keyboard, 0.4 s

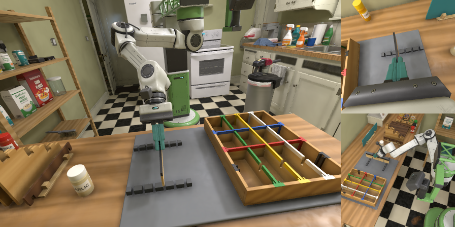R -55 290 347, 6 75 -66, -100 0 -9, 4. Base. Camera 1247, -4 47 88, 100 8 0

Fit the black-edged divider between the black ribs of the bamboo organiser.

> d25 r35 s7 e8 x4
